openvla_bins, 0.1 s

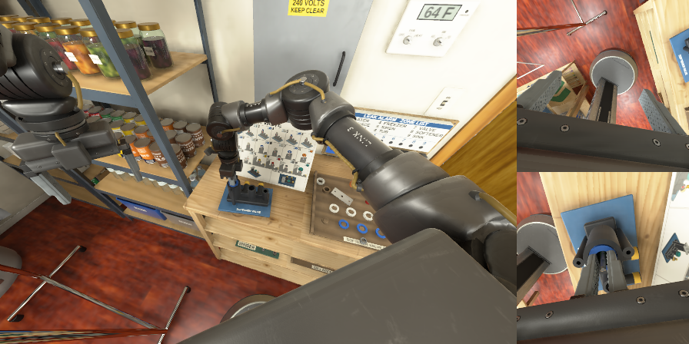R -104 35 708, 0 67 75, 15 -74 66, 13. L -316 26 352, -7 76 65, 82 -33 47, 110. Head -20 48. Camera 1525, 0 -67 -74

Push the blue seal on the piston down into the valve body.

128 130 130 128 128 128 30 128 128 128 128 128 128 255 128 128
